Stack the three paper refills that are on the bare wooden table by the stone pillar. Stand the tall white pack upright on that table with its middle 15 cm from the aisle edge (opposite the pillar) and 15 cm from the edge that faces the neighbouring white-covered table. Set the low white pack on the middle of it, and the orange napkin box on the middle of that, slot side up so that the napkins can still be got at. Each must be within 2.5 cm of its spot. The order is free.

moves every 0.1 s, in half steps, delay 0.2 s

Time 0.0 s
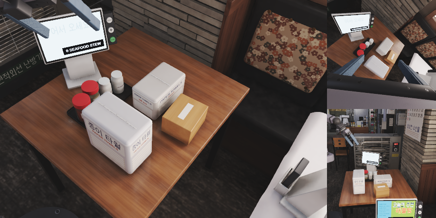C551 R452604384535583543594469484128e353539334

hold
R503506502503504500500
R511516505508510499500
R517526510516516499500
R522532511518522499500
R523534512520526497500
R523534512521528495500
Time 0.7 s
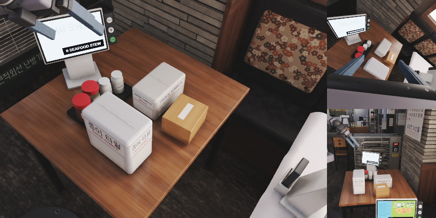C551 R455608385539579546592470474128e353539334

R523536509522532497500
R522534507520534497500
R521530505518534496500
R516526505517532497500
R516524502516534499500
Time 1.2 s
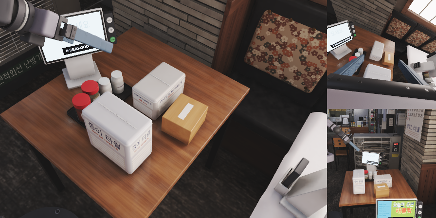C551 R461617388555569547579475444128e354539334

R516522502516534499500
R513522499513536499500
R511522498510536500500
R510516500510536500500
R508516496510536503500
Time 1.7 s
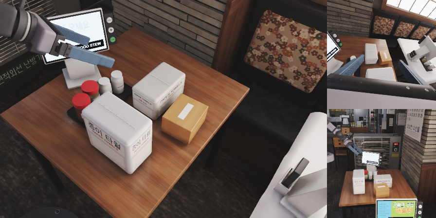C551 R465624388570562535556484419128e357539334

R506514495508536503500
R504512495508538503500
R501510496508538503500
R501508496506538502500
R499508494505536504500
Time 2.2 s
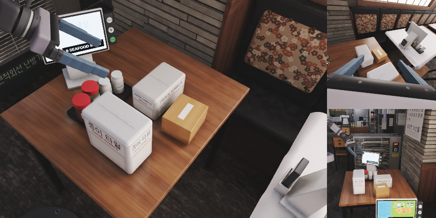C551 R467628387577562514525492403128e363539337

R498508496505536504500
R496506495505538504500
R495504496504538501500
R492504497504536501500
R491502496503536502500
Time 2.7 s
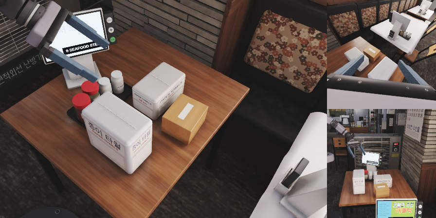C551 R466630386576564490490497401128e370540345

R491502496503538502500
R490502497503538502500
R490502497503536502500
R490500497503534502500
R490500497502528501500
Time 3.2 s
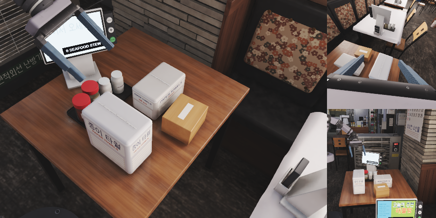C551 R463630385568566467457499410128e376543355

R491500498500522500500
R496500499500514500500
hold
R500500500
R500502500500500500500
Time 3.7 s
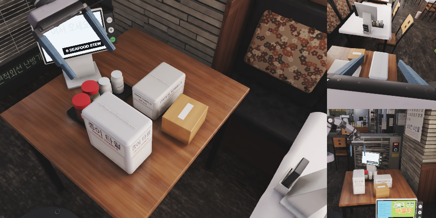C551 R461630384559567454439500421128e380546362

hold
R500504500
R500512500e498512499
R500526500e498528499
R500540500e500540500
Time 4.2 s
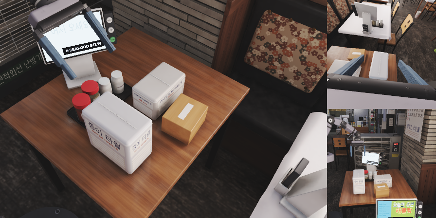C551 R461631384559567454439500421128e380546362

R500548500e502544501
R500552500e503544502
R500546500e502542501
R500540500e500540500
R500540500e500540500
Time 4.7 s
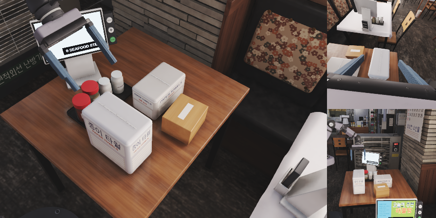C551 R461643384559567454439500421128e381556363

R500540500e500540500
R500538500e498540499
R500540500e498540499
R500540500e500540500
R500540500e500540500
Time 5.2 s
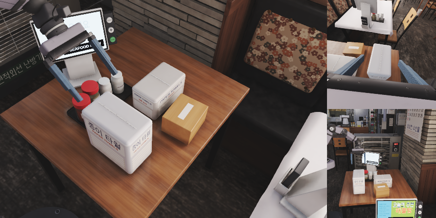C551 R461654384559567454439500421128e381567363

R500538500e498540499
R500538500e498540499
R500536500e500540497
R500528500e496538495
R500516500e498524496
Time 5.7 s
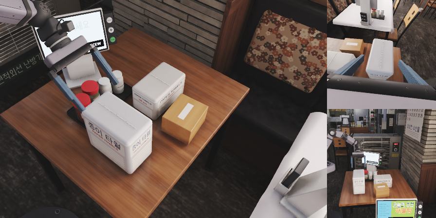C551 R461665384559567454439500421128e381578363

hold
hold
hold
hold
R501502498
R512512491
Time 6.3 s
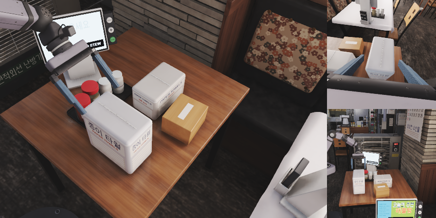C551 R461667384559567454439500421128e380583362

R523522482
R531534475
R535538473
R537542470
R537542470
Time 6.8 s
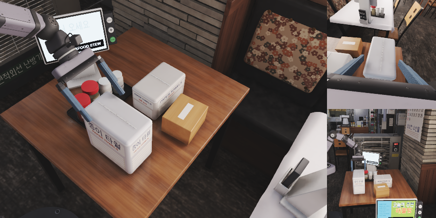C551 R466673380559567454439500421128e383584363

R533538475
R528532479
R522526484
R517518487
R508510493
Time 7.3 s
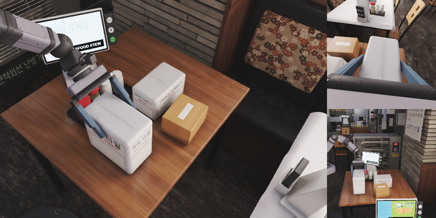C551 R475683373559567454439500421128e390587364

hold
hold
hold
R500500500500500500492
hold
R500500500500500500492
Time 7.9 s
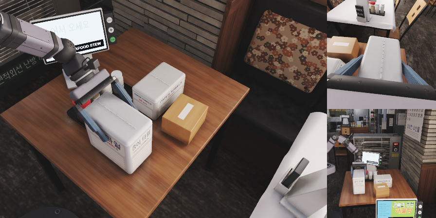C551 R477685372559567454439500421128e392588364

hold
hold
hold
R505484494
R509468484
R516460467
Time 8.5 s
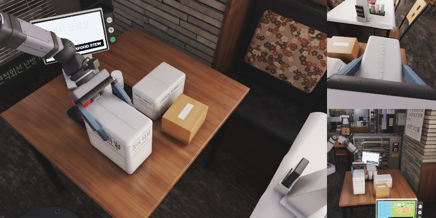C551 R477685372559567454439500421120e392588364

R524464451
R529482440
R532498436
R527506443
R520504455
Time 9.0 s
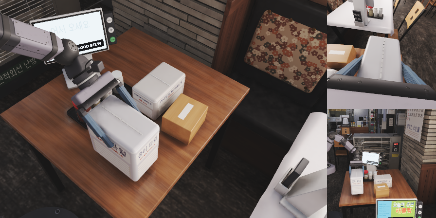C551 R483678360559567455439500421120e390585357

R509502477
R502500494
hold
hold
R498510499
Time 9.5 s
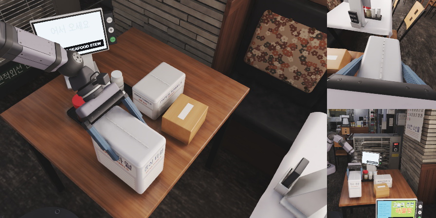C551 R486679353559567454439500421120e392585354

R498522499
R498526499
R499520502
R499512502
hold
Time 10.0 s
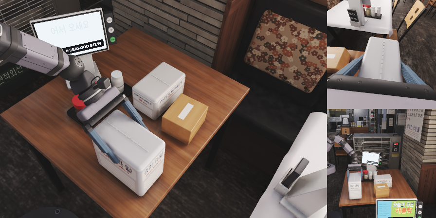C551 R486683352559567454439500421120e394586355

hold
R498500499
R498502499501500498510
hold
hold
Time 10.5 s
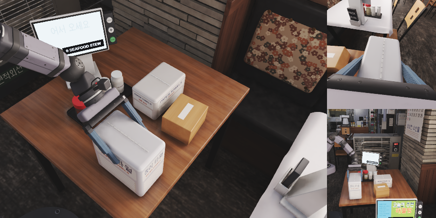C551 R486684353559567454439500421124e395587356

hold
R494488505
R487472511
R478456516
R472446521
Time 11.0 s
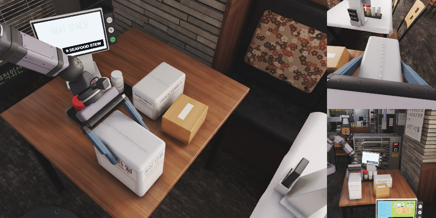C551 R485683353559567454439500421128e394586356

R468436526500498500500
R470432530499494502500
R485446531497482500500
R501466533496470499500
R513478537496464499500
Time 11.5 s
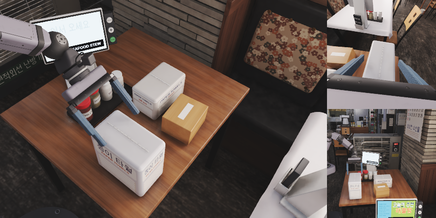C551 R478667360561566456442500419128e383581352

R518480543497464500500
R520486547498464499500
R522490551501464498500
R523496554501464498500
R526500556501464498500
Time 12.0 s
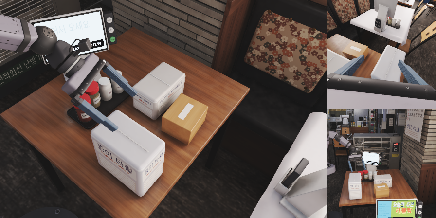C551 R482662371572565476471497404128e377578348

R526504556501464498500
R523506557498462499500
R523510557498462499500
R523514557500464500500
R522520558500464500500
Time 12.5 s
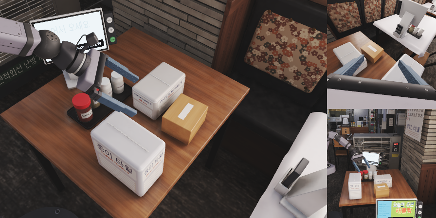C551 R488663386576565502505497400128e378579347

R520524557500464500500
R517530557502464501500
R517532555502464501500
R515534553500464500500
R514534552500462500500
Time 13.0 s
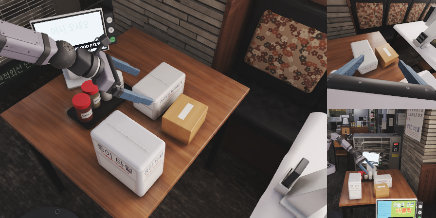C551 R494670402571565527537498407128e386581350

R512538548500462500500
R508540546500464500500
R508540543502466501500
R506538539503468500500
R503536530504474501500
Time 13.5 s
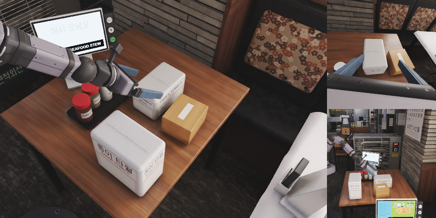C551 R496680415558565549566497425128e398588353

R501530523504482501500
R501516513504490501500
R501504506502496501500
hold
hold
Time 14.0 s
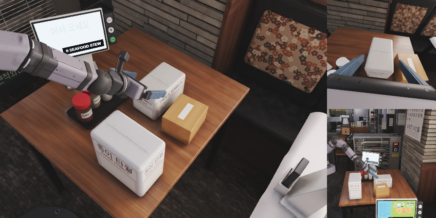C551 R497687421547564560579500438128e407595355

R507514510
R513528522501500498500
R521538533
R527540537
R530540540
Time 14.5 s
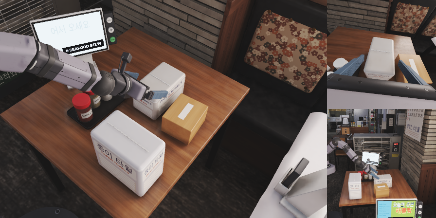C551 R499691424547564561579500438128e410597357

R532540541
R530538537
R525532531
R518522523
R513516517
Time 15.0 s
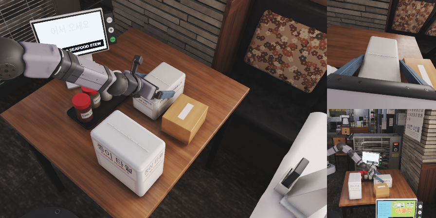C551 R507702434547564560579500439128e418609364

R508508509
hold
hold
hold
R500500500500500500492
hold
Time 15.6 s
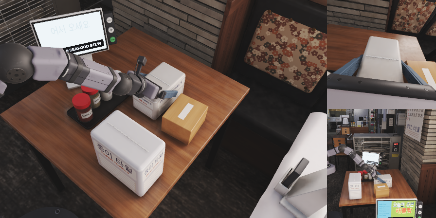C551 R509705438547564561579500438128e420615366

R500500500500500500492
hold
hold
hold
R500482500500502500500
R497460500500506500500
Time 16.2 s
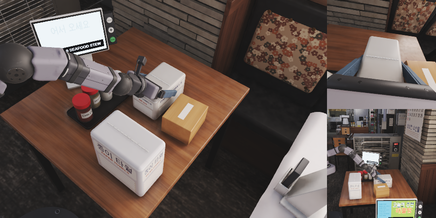C551 R509705438547564561579500438120e420615366

R491430498501514498500
R483416493502524497500
R477404483505532496500
R473404473504534498500
R473408463501536498500
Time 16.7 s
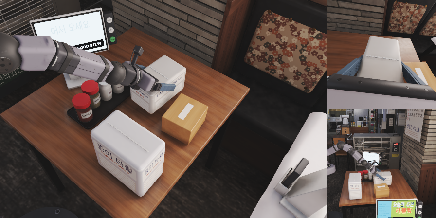C551 R507693437554563556572500430120e413606366

R478416456500538497500
R481422451501538498500
R483428445500538500500
R485432439500536500500
R486434435502536501500
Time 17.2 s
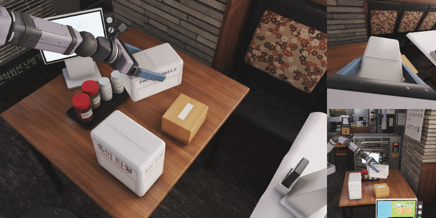C551 R501670427571561535544500410120e396590362

R486436428502538501500
R486440425499538502500
R485444419499538502500
R485450412500538500500
R485460405500538500500
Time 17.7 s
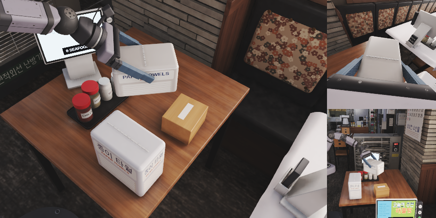C551 R497653409578562508511500401120e386583356

R485470399499538502500
R485484399500538503500
R483494398500538503500
R481504397499538502500
R479510400499538502500
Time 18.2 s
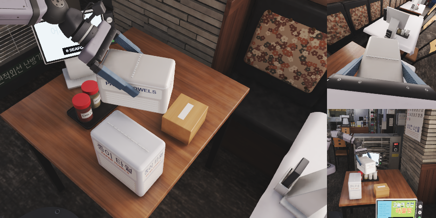C551 R493644383575563481475500403120e381580351

R481514411500534500500
R484514424500530500500
R486514438500524500500
R489510455500518500500
R493504475500510500500
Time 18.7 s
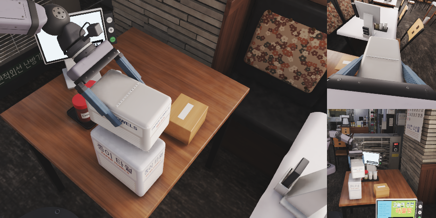C551 R488647359564564458446500416120e380579348

R498500493
hold
hold
R499510502498500499500
R497522500
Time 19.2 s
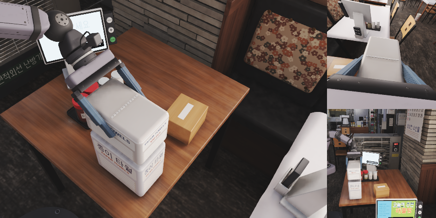C551 R487649352561564453439500421120e381579348

R499526502
R499520502
R499510502
hold
hold
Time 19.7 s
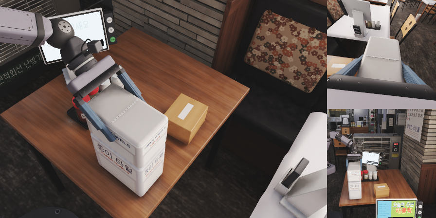C551 R486654353561564453439500421120e382580349

R498498499
hold
hold
R500500500500500500510
hold
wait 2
